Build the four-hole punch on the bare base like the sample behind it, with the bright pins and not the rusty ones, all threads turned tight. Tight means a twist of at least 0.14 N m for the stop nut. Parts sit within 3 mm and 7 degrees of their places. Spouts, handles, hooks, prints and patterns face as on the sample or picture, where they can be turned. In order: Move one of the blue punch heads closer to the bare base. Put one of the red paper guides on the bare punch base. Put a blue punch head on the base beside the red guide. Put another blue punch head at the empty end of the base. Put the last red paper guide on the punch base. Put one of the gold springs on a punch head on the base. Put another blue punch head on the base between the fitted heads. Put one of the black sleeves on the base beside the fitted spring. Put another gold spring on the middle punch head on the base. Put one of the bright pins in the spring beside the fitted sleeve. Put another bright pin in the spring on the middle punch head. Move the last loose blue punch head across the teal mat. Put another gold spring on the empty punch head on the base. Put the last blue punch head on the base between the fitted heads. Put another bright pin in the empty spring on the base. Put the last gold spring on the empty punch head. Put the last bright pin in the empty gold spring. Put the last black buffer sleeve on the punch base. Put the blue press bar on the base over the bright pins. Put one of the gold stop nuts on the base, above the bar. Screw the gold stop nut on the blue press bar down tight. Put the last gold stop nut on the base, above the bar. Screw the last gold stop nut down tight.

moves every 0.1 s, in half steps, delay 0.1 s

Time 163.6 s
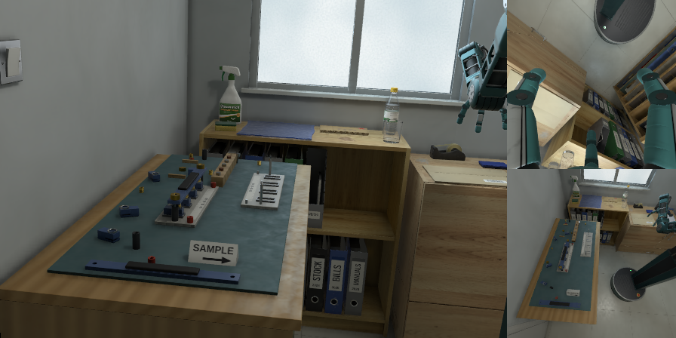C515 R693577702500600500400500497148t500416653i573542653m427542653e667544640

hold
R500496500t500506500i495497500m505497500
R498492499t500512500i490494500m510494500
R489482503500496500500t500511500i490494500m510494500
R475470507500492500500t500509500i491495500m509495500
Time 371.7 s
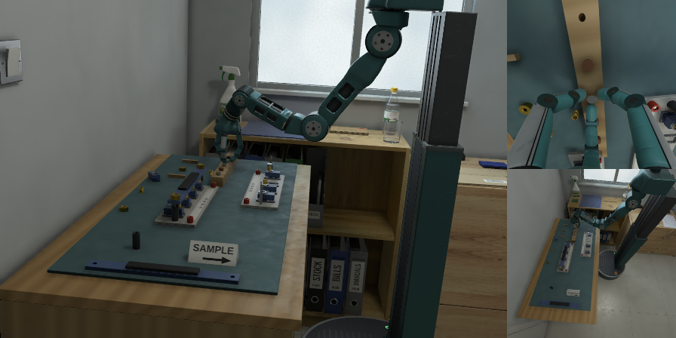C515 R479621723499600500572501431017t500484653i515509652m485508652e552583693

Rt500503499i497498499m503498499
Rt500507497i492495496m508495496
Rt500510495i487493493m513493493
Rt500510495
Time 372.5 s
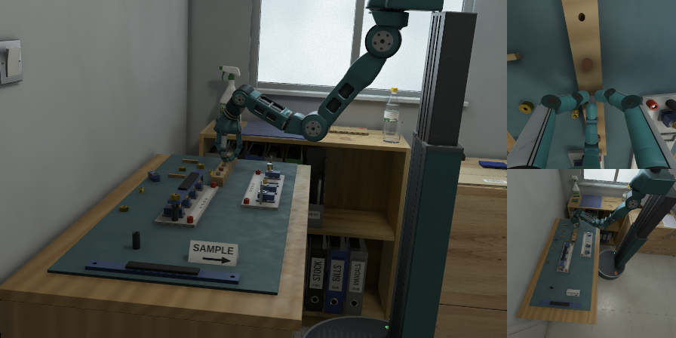C515 R479620723499600500572500431011t500487652i513507652m488507652e552583693

R500454500
R501452496
R504452489
R511454472500496500500
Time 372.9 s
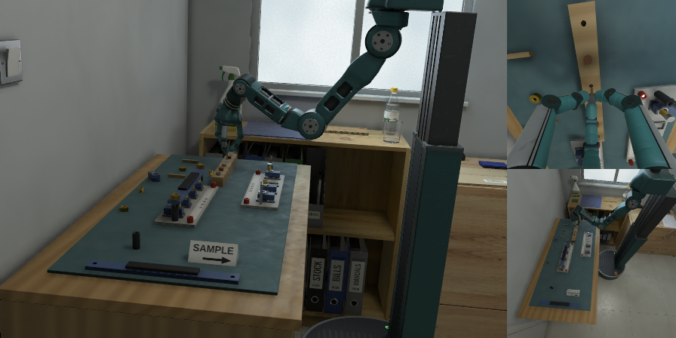C515 R479609722499600500572501431011t500487652i513507652m488507652e549581693

R522460450500494500500
R533468429499492497500
R540472414499490497500
R542476406500488500500
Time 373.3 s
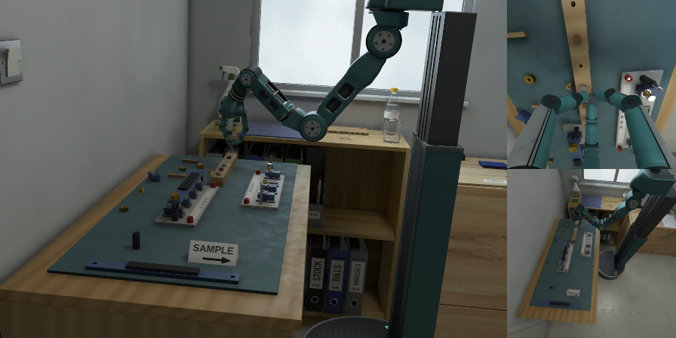C515 R486602708499600500576500435011t500487652i513507652m488507652e552583687

R544482407500488500500
R546486407501486498500
R546490406499486497500
R546494406499484497500
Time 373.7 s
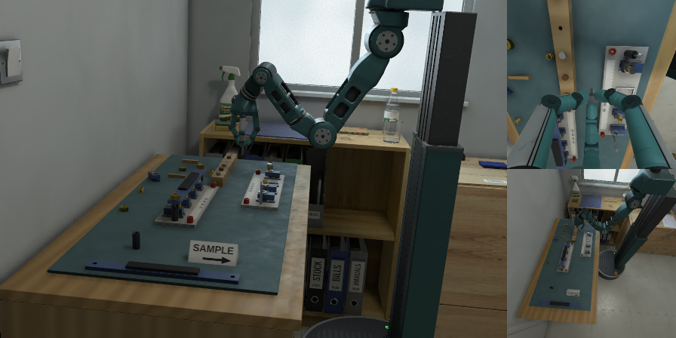C515 R495598688499600500582501443011t500487652i513507652m488507652e557587678

R548498406498482499500
R550504407500480500500
R550510409500480500500
R544516421499482497500
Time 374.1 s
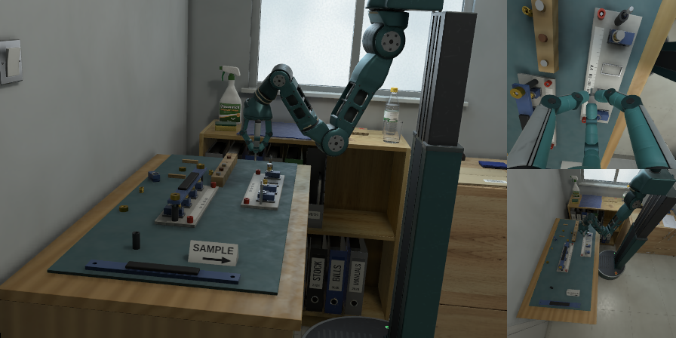C515 R506599668499600501589501455011t500487652i513507652m488507652e565590671

R534520439499486497500
R521520460498490499500
R509514480
R504510493500498500500
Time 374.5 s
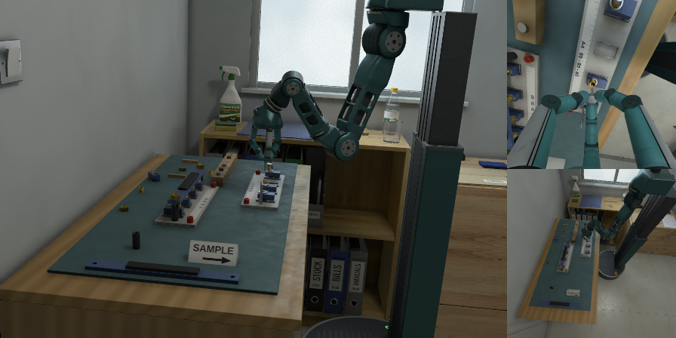C515 R511603659499600500593501462011t500487652i513507652m488507652e571592669

hold
hold
hold
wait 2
R500506500499500502500
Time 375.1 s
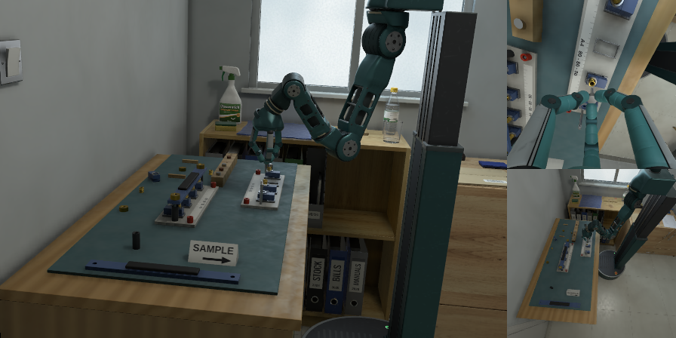C515 R511603658499600500593501463011t500487652i513507652m488507652e571592669

R500514500499500504500
R500524500
R502528501
R502530501
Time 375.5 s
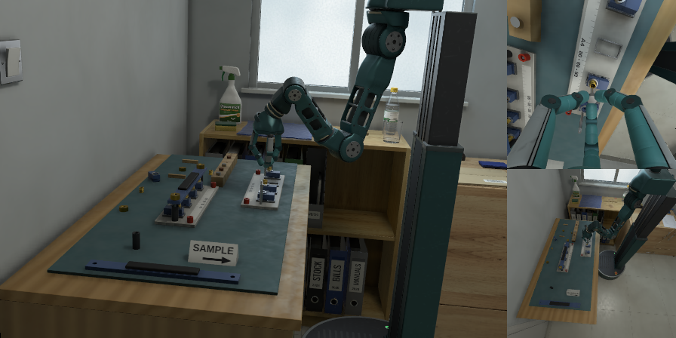C515 R511608659498600500593502463011t500487652i513507652m488507652e575594670

R500532500
R500530500
R500526500
R500518500
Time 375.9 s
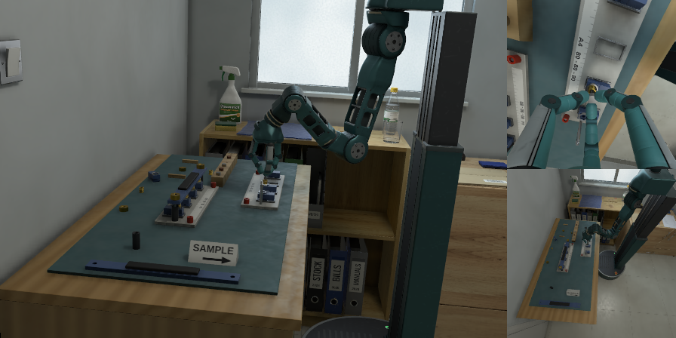C515 R511614659498600500593502463011t500487652i513507652m488507652e579595672

R500512500
hold
hold
hold
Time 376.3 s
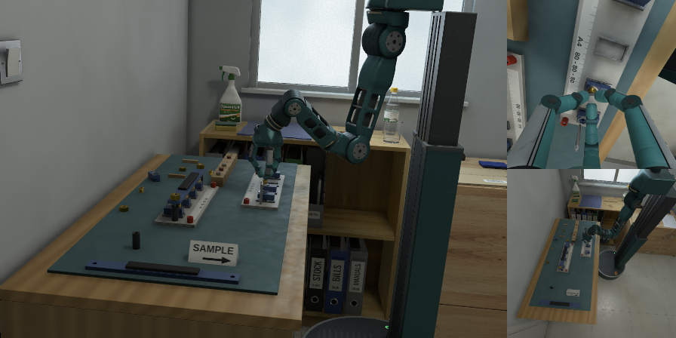C515 R511616658498600500593502463011t500487652i513507652m488507652e580595672

Rt500508496
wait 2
Rt500504498i494496497m506497497
R500498500t500501500i499500500m501500500
R500496500t500499500i501500500m499500500
R500496500t500498500i501501500m499501500
R500494500t500498499i502501499m498501499
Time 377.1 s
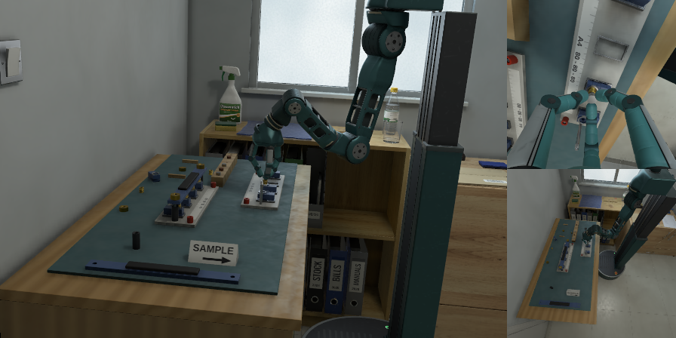C515 R511615658498600500593502463015t500485652i514508652m487508652e580595672

R500488500t500497500i502501500m498501500
R498472499499504502500t500491500i508504500m492505500
R496458501499510504500t500486501i512507501m488507501
R485454500495524509500t500486501i512507501m487507501
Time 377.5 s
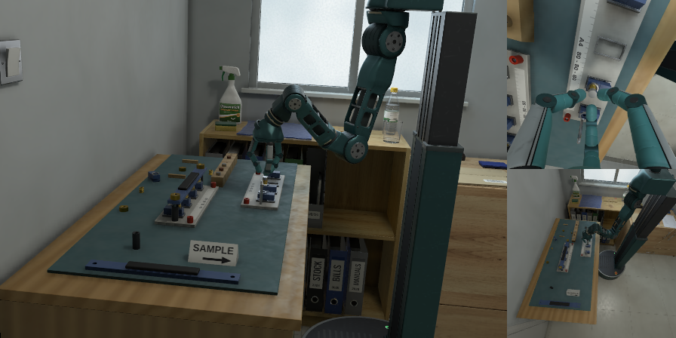C515 R511609658496600499591504459031t500476652i520512652m480511652e577594670

R473456498494540513500t500491500
R457462497490554518500t500496500
R441468494487562521500m498501500
R427470492483566522500
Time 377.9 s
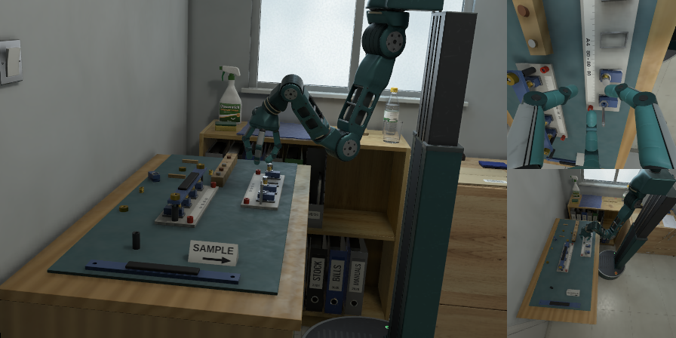C515 R502601658483598496570509429049t500467652i528516653m472516653e568591666

R415472490481566521500
R407474490479564521500
R401474488475562519500
R397474488473560519500
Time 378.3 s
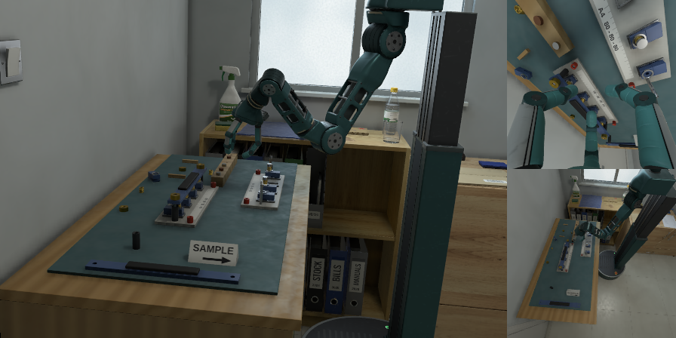C515 R482595655466594493528503404049t500467653i528516653m471516653e554583661

R396474490471558518500
R396476490470556516500
R394476490469556513500
R396474490467558511500
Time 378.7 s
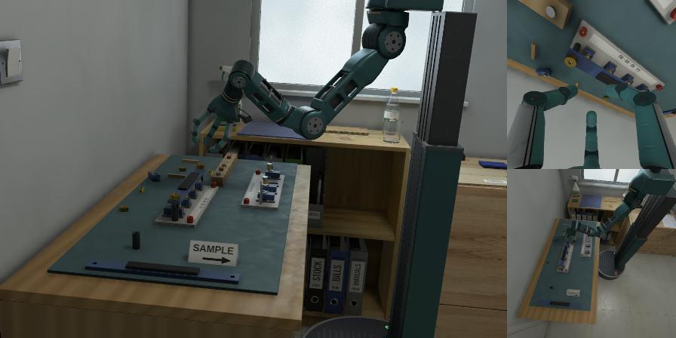C515 R459590653452587491486482403050t500467653i528516653m471516653e538570659

R398474491463558509500
R403474495462558509500
R410474499460558508500
R424474501458558508500
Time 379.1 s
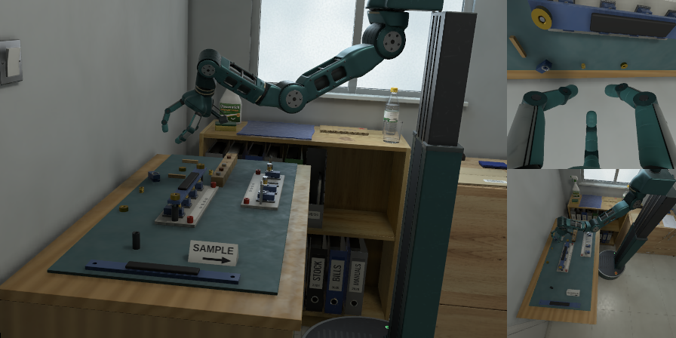C515 R438584652443582491450457425050t500467653i528516653m471516653e523549660

R436476503456556507500
R448476505455556505500
R462476507453556502500
R478476510454556500500
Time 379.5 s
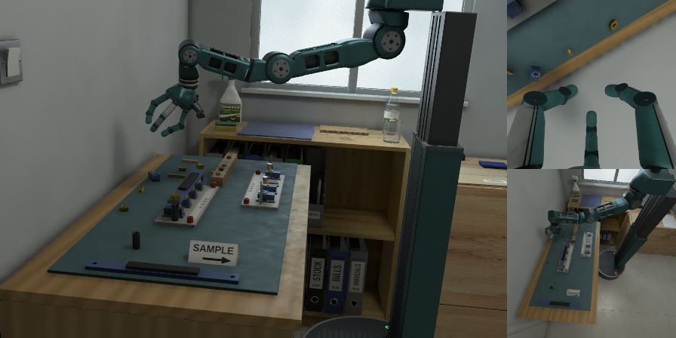C515 R426579653436577491428437470050t500467653i528516653m471516653e515530664

R491476514453556496500
R508476515454554494500
R519476519454554494500
R532482518456554494500
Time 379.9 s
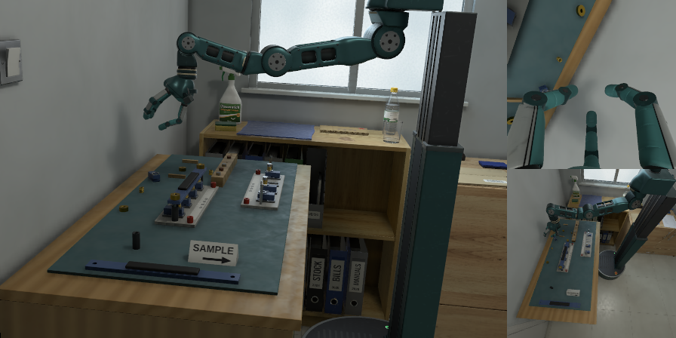C515 R426574656435576492424437516050t500467653i528516653m471516653e514529669

R540480519456556494500
R548482519454556494500
R554482521454554494500
R560482521456554493500
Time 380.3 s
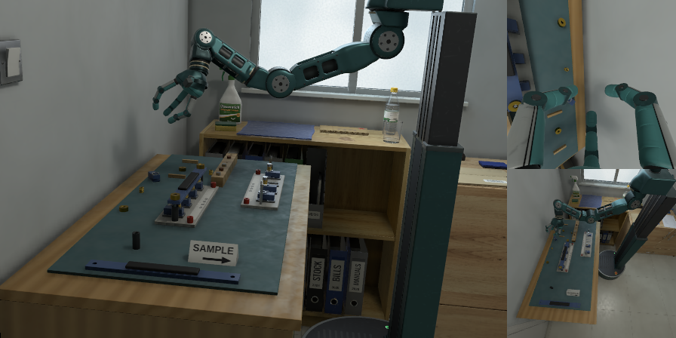C515 R437570661436576493442457569050t500467653i528516653m471516653e521550678

R563480520458556487500
R562480517460556479500
R555482517464556474500
R548484515468556469500
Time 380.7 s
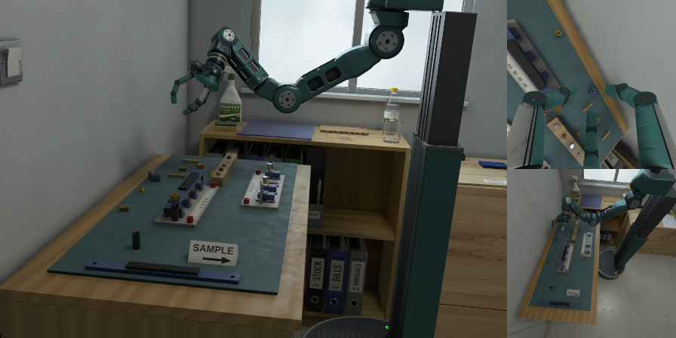C515 R450565665444583495473487595050t500467653i528516653m471516653e527560682

R543484516471556466500
R538482514473558466500
R531484514477560466500
R523484514481562467500
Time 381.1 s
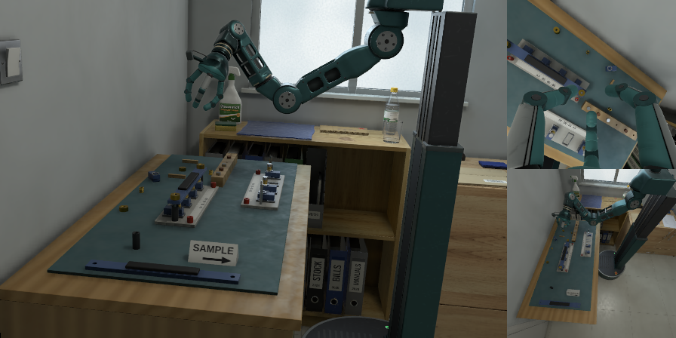C515 R459562668464593498515508599050t500467653i528516653m471516653e526559684

R515486511484564465500
R508486509487564467500
R500486508491564468500
R494488506496556474500
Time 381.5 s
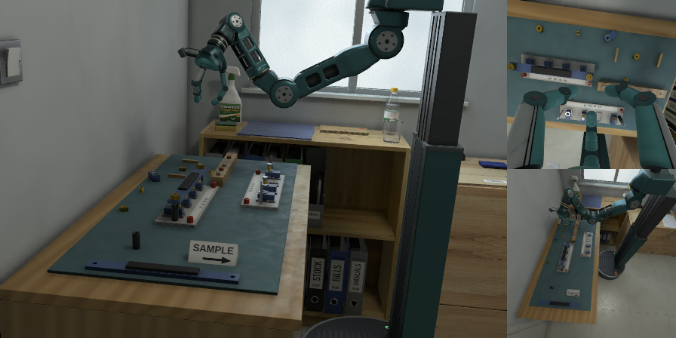C515 R461559670488599499560508580050t500467653i528516653m471516653e523553682

R492490506498548479500
R494494505500532485500
R497496503500516492500
hold
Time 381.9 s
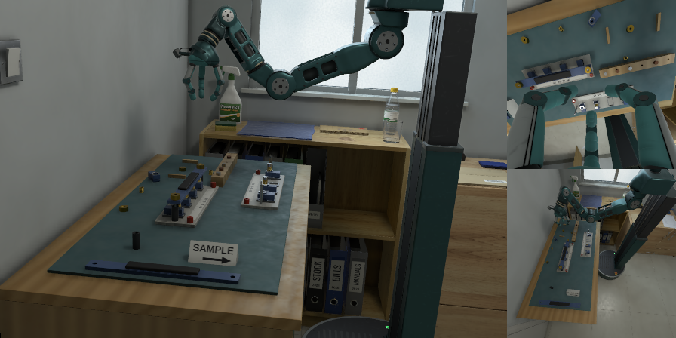C515 R460558671500600500579500562050t500467653i528516653m471516653e520548681

hold
hold
R500504500500500500500
R500512500e500512500
R500522500e500524500
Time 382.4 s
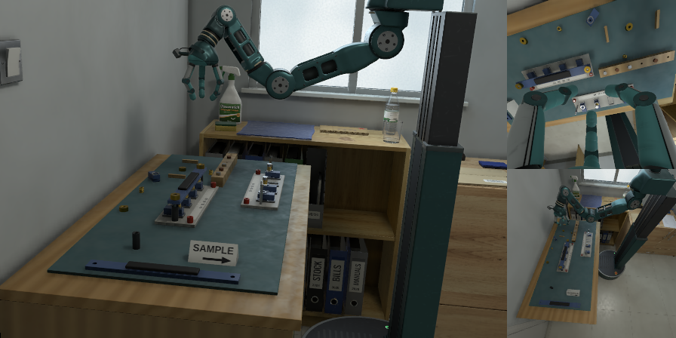C515 R460558671500600500579500561050t500467653i528516653m471516653e520549681

R500532500e500534500
R500542500e502542501
R500554500e504550499
R500550500e502546501
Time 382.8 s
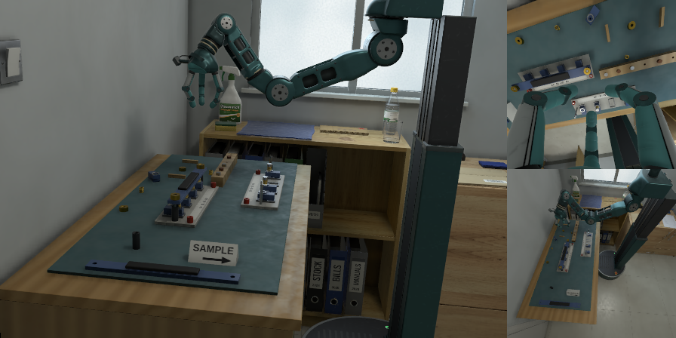C515 R460567671500600500579500561050t500467653i528516653m471516653e520558681

R500540500e500542500
R500542500e500542500
R500540500e500542500
R500540500e500542500
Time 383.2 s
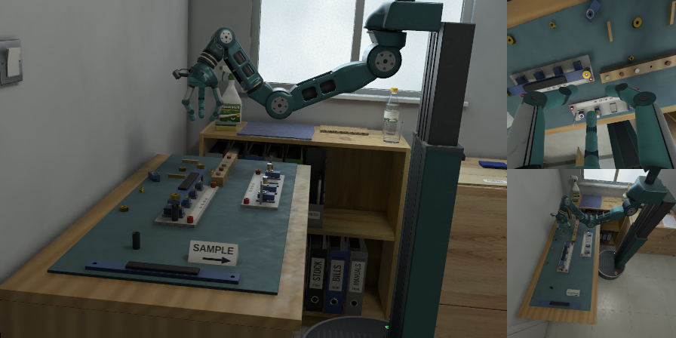C515 R460577671500600500579500561050t500467653i528516653m471516653e520567681

R500542500e500542500
R500544500e500542500
R500542500e500542500
R500540500e500542500
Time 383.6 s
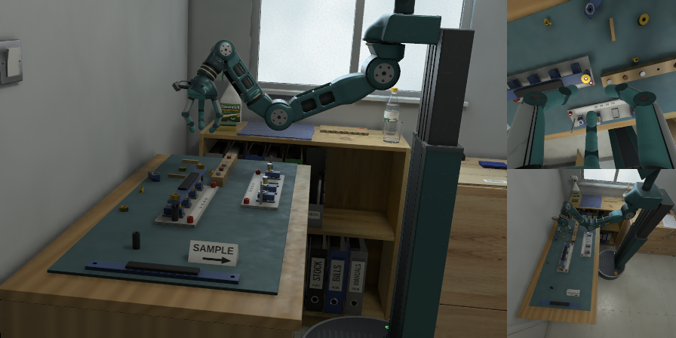C515 R460586671500600500579500561050t500467653i528516653m471516653e520576681

R500542500e500542500
R500540500e500540500
R500538500e500540500
R500538500e500540500
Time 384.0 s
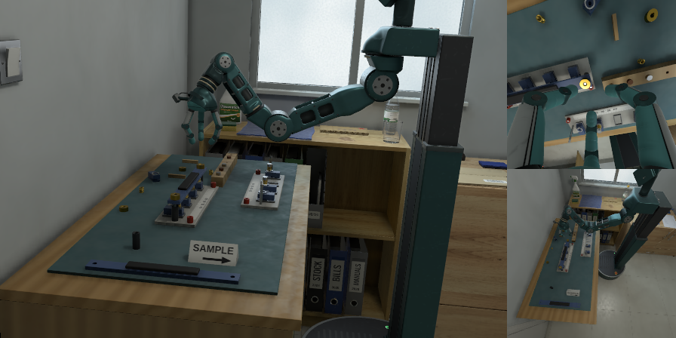C515 R460595671500600500579500561050t500467653i528516653m471516653e520585681

R500540500e500540500
R500534500e498536499
R500524500e496528501
R500510500
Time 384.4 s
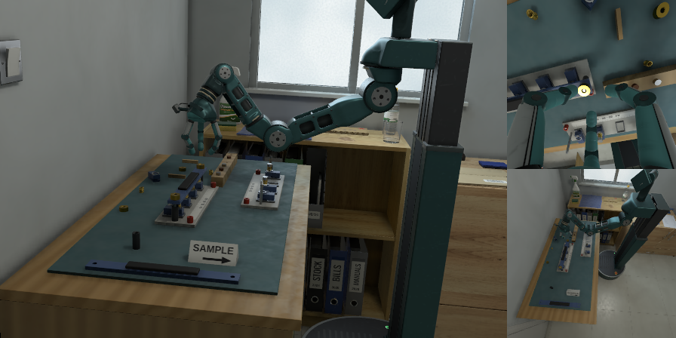C515 R460602671500600500579500561050t500467653i528516653m471516653e520591681

hold
hold
hold
hold
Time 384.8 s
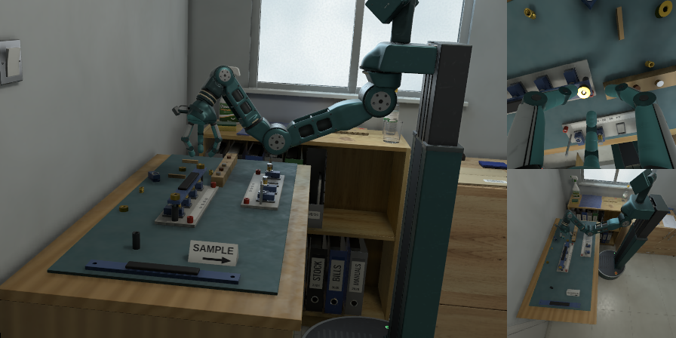C515 R460603671500600500579500561050t500467653i528516653m471516653e520593681

R500496500
R497490501
R485486508499502504500
R468488515496506507500
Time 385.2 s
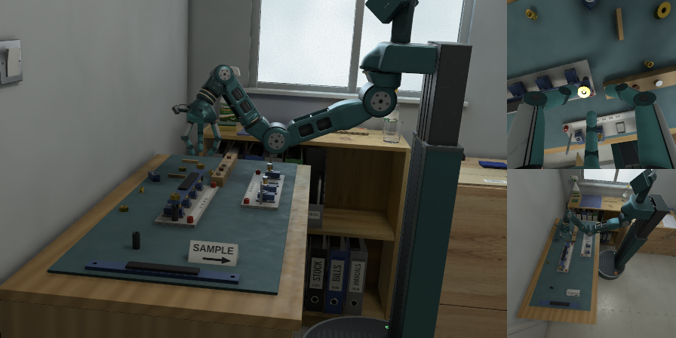C515 R459601672499600500579501561050t500467653i528516653m471516653e519591681

R443502528493508510500
R423518539491510514500
R413536544491512516500
R410546545490514518500
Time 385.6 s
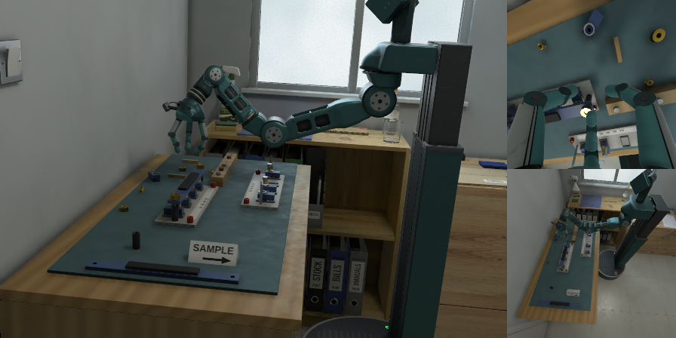C515 R444604679490599494583511555050t500467653i528516653m471516653e518587687

R413556544490512518500
R417560543490510518500
R430560537491508514500
R445552529494508513500
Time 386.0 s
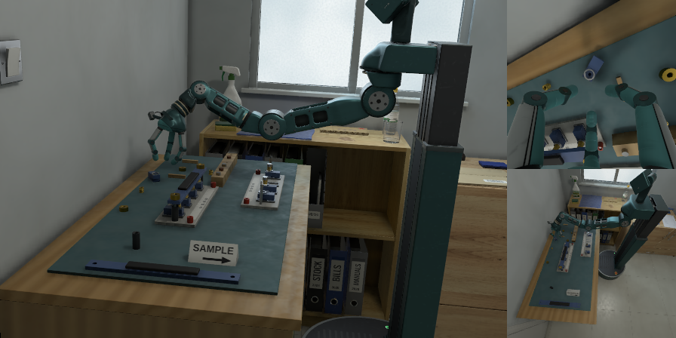C515 R426616687480597488585523547050t500467653i528516653m471516653e516581692

R465536516
R483520507498502506500
R495506503
R499504502
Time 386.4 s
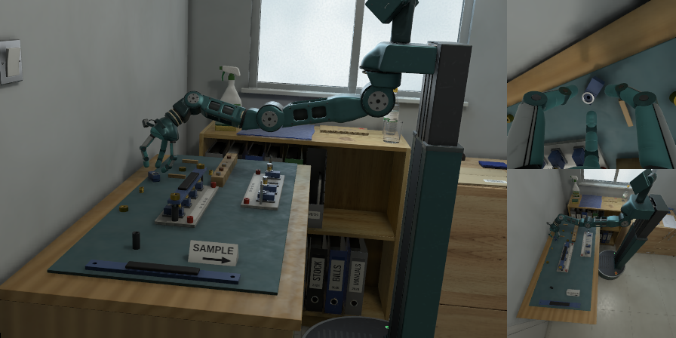C515 R422621690476596487585528545050t500467653i528516653m471516653e516577693

hold
hold
hold
R503510499500498500500
R503520497500494500500
